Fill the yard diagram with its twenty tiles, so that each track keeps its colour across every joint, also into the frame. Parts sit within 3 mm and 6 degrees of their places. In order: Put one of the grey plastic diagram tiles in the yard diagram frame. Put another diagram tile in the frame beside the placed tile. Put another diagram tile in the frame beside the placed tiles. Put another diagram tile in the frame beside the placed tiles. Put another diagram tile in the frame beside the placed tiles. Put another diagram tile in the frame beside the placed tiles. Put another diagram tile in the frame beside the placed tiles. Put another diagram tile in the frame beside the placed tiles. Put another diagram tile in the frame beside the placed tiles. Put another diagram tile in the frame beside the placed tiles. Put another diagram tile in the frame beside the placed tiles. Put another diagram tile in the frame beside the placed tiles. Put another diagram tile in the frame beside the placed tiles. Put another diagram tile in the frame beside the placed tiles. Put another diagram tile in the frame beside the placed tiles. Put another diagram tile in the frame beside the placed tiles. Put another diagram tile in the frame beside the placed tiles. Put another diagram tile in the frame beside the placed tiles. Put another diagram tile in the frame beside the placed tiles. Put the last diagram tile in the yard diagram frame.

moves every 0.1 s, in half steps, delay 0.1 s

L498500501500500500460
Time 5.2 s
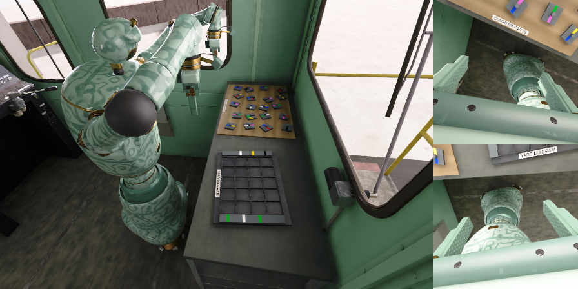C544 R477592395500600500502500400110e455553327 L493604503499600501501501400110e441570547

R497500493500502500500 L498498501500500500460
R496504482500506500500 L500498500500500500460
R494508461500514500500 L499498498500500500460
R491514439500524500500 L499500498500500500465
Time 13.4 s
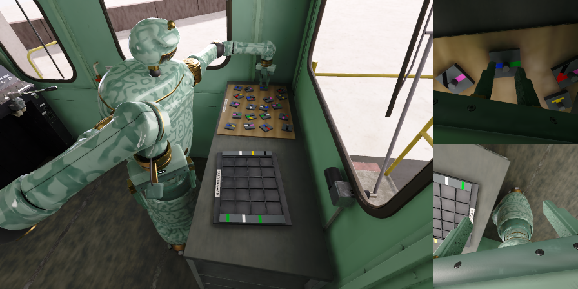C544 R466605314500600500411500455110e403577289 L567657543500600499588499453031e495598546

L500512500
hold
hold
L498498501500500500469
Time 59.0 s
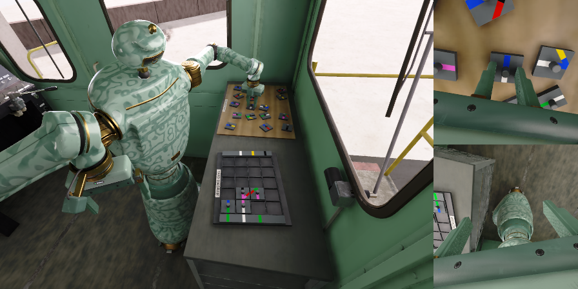C544 R438605309500600500404500471110e372577295 L541660491500600500586500448030e489599541

hold
hold
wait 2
L500486500
L500472496
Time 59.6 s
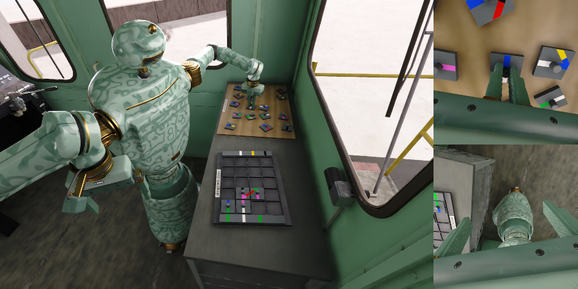C544 R438605309500600500404500471110e372577295 L540660491500600500586500448011e489599541

L498456477500508500500
L499448452500518500500
L500458426501534502500
L501474403501550502500
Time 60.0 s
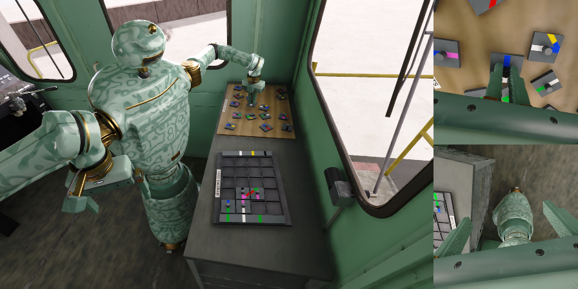C544 R438605310500600500404500471110e372577295 L541653488501600500583500445011e492598540

L501488393498558501500
L499496389498558501500
L500500391500558500500
L500500391499558498500
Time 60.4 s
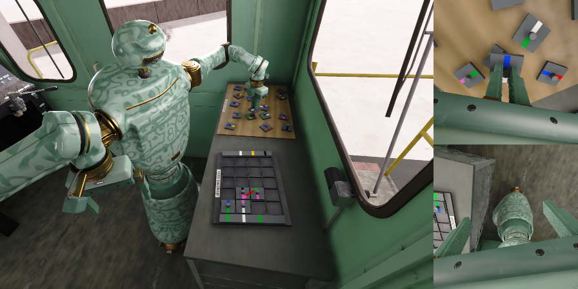C544 R438605309500600500404500471110e372577295 L541648464500600501554501416011e511597530

L500498391497558499500e577494416
L500498391498558501500e571492412
L500498391498558501500
L500500391498558501500
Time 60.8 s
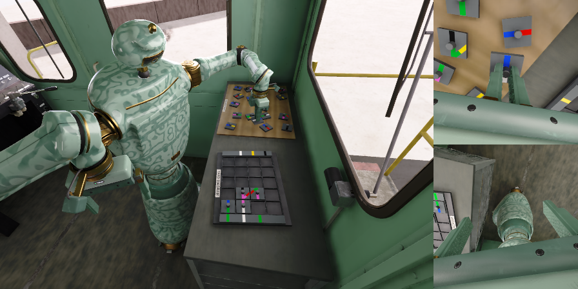C544 R438605309500600500404500471110e372577295 L541648444500600501519501402011e528596512

L502498390499558498500
L500500391499560498500
L500500391497560499500
L501498393497558499500
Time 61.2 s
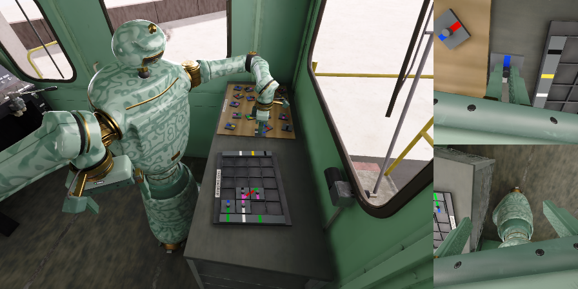C544 R438605309500600500404500471110e372577295 L541648417500600501470501405011e539597489

L501498393497558499500
L503498392499558498500
L503500392499558498500
L503500392499558498500
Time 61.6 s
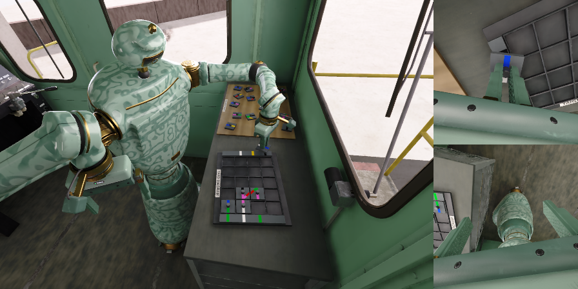C544 R438605309500600500404500471110e372577295 L541648397499600501437500423011e542600466

L503498392497558499500
L503498392497558499500
L505500391499558498500
L503504394499558498500
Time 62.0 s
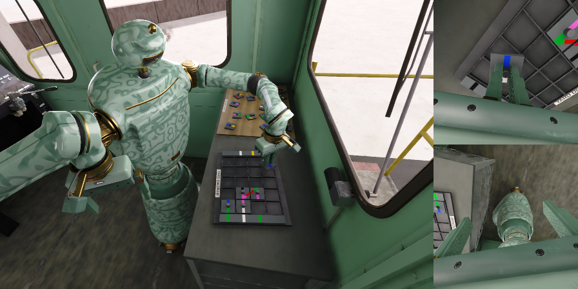C544 R438605309500600500404500471110e372577295 L541648374499600501410499457011e537602442

L504514404497558497500
L504522420497556497500
L503528453499542498500
L503526481499526498500
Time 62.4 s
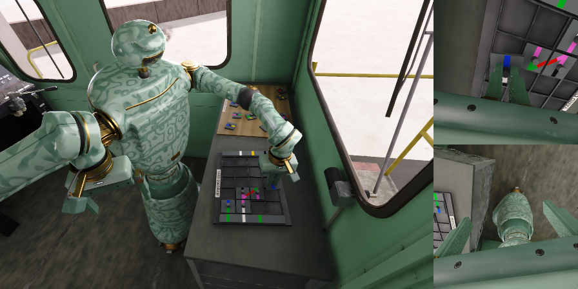C544 R438605309500600500404500471110e372577295 L541650352499600501400499498011e525605419

L505514498499512498500
L505504502
L503500503499500498500
hold
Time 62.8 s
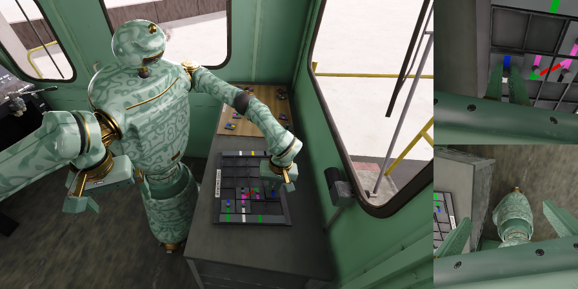C544 R438605309500600500404500471110e372577295 L542654347500600501401500516011e522606416

hold
L501506502
L501512502
L499516503
